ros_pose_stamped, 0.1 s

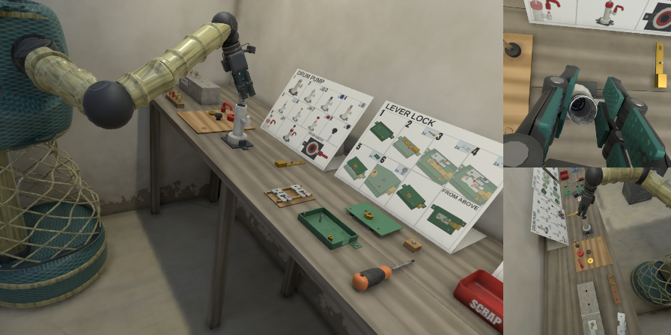R 616 -652 1054, 40 -18 -90, -39 -92 0, 30. Camera -170 -1532 1348, 63 63 -45, 75 -65 13
pose: {position: {x: 0.6157, y: -0.6522, z: 1.0543}, orientation: {x: 0.955, y: -0.195, z: 0.220, w: 0.047}}
gripper: {position: 0.0295}

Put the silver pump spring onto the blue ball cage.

pose: {position: {x: 0.6152, y: -0.6534, z: 1.0499}, orientation: {x: 0.955, y: -0.195, z: 0.220, w: 0.047}}
gripper: {position: 0.0239}
